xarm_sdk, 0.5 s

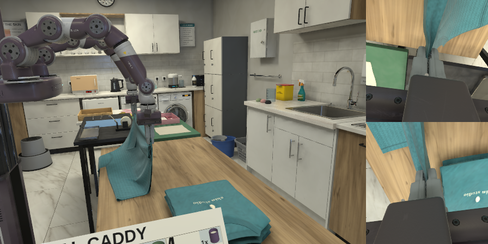R 513 -288 1040, -1 0 -100, 100 1 -1, 6. L 512 332 1041, 0 -1 -100, -100 0 0, 6. Base. Camera 370 -1300 1346, 27 94 -22, 96 -28 -4
right.set_servo_cartesian([512.7, -287.6, 1040.1, -179.5, 0.0, 90.6])
right.set_gripper_position(52)
left.set_servo_cartesian([511.7, 331.9, 1041.0, -179.7, -0.3, -89.7])
left.set_gripper_position(55)
base.move(0.0, 0.0, 0.0)

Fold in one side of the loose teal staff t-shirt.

right.set_servo_cartesian([538.0, -287.4, 1015.9, -179.8, 0.1, 90.6])
right.set_gripper_position(66)
left.set_servo_cartesian([536.9, 332.0, 1016.6, -179.4, -0.2, -89.7])
base.move(0.1, 0.0, 0.0)
